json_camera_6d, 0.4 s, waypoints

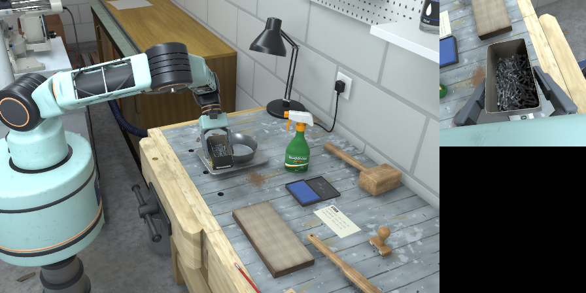R -2 23 1390, 18 98 -11, -96 14 -25, 72. Camera 1731, 0 -84 -53
{"arm": {"position": [-0.002, 0.023, 1.390], "rotation": [0.226, -0.152, -0.962, -0.958, 0.145, -0.248], "gripper": 0.072}}

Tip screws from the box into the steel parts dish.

{"arm": {"position": [0.024, -0.052, 1.487], "rotation": [0.253, 0.048, -0.966, -0.958, 0.153, -0.243], "gripper": 0.062}}
